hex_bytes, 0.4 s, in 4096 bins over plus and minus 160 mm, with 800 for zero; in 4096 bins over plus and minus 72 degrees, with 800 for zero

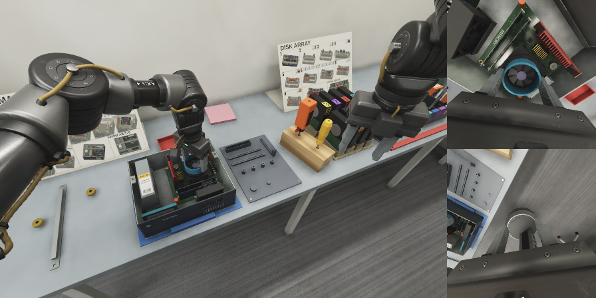R 289 340 316, 0 100 0, 93 0 -36, 56. L -97 571 471, 0 100 0, -80 0 61, 71. Base. Head -3 47. Camera 648, 0 73 68, 100 0 0

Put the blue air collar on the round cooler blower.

8008008008008008007E37FA80280E800800800449800800800800800
